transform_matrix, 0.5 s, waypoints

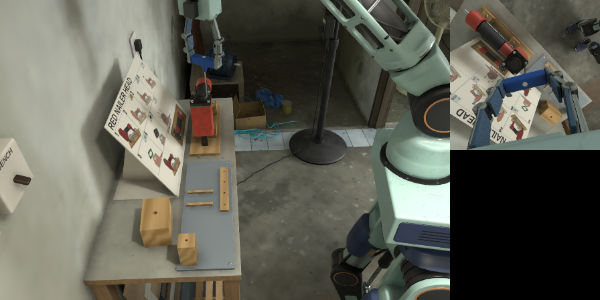R 550 -280 334, 1 -1 -100, -95 32 -1, 75. Base. Camera 293 633 783, 17 -75 -64, -98 -19 -4
matrix: -0.323 -0.946 0.006 0.550 -0.946 0.323 -0.008 -0.280 0.005 -0.008 -1.000 0.334; gripper: 0.075
base: 0.000 0.000 0.000

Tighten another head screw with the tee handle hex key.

matrix: 0.684 -0.729 0.003 0.553 -0.729 -0.684 -0.009 -0.289 0.009 0.004 -1.000 0.346; gripper: 0.065
